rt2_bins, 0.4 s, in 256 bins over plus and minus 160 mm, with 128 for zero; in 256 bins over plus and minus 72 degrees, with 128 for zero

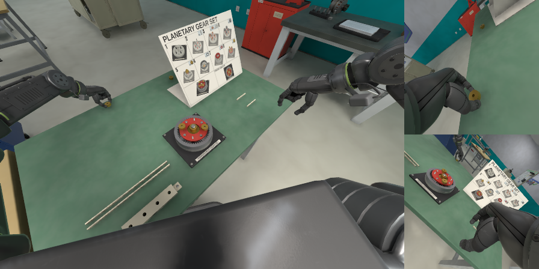R 352 -340 182, 1 0 -100, 82 58 1, 25, tips 12 13 105, 12 66 106, 5 36 62, -9 33 55, -18 33 50. L 679 322 27, 0 1 -100, -87 50 0, 10, tips 13 -24 104, 12 -57 105, 5 -37 54, -9 -34 48, -18 -34 44. Base. Head -13 57. Camera 122 -15 484, 53 -12 -84, -22 -98 0

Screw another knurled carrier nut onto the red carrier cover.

0 128 128 128 128 128 128 175 128 128 128 128 128 128 128 128 128 128 128 128 128 128 128 111 107 180 128 128 132 255 128 128 128 128 128 128 128 127 127 128 127 128 128 128 128 128 128 128 128 128
